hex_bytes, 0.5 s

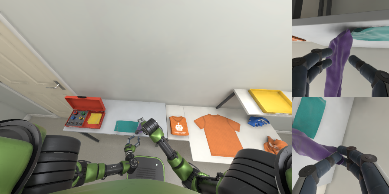R -43 744 303, -41 62 67, -30 -79 54, 0, tips 0 -5 145, 12 3 147, -12 1 147. L -92 943 223, 33 47 82, -93 -1 37, 30, tips 0 24 145, 12 -23 146, -12 -23 147. Base. Camera 1036, 0 81 59, 100 0 0

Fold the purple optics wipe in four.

80C81781E85C8024E1FFF800800800800800800800800800800800800800800800C3B800800800800800800800800800800800800
